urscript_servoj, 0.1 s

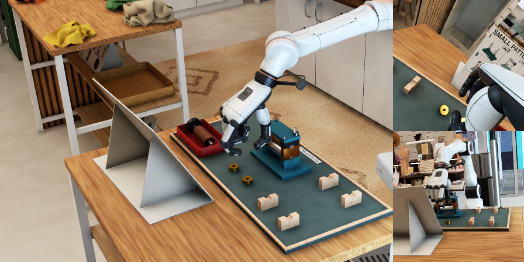R joints -14 11 87 -11 53 -19, 679 190 107, -1 0 -100, 95 30 -1, 21, tips 24 37 154, 24 96 156, 9 61 105, -14 57 94, -30 56 84. Torso joints 334. Camera 969 1722 994, -9 -88 -46, -99 14 -8
servoj([-0.2466, 0.1860, 1.5241, -0.1840, 0.9310, -0.3348])
rq_move(216)
set_thumb([0.024, 0.037, 0.154])
set_index([0.024, 0.096, 0.156])
set_middle([0.009, 0.061, 0.105])
set_ring([-0.014, 0.057, 0.094])
set_little([-0.030, 0.056, 0.084])
set_torso([0.334])

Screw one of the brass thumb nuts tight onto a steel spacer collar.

servoj([-0.2464, 0.2031, 1.6188, -0.1311, 0.7809, -0.3016])
rq_move(215)
set_thumb([0.024, 0.036, 0.154])
set_middle([0.009, 0.062, 0.105])
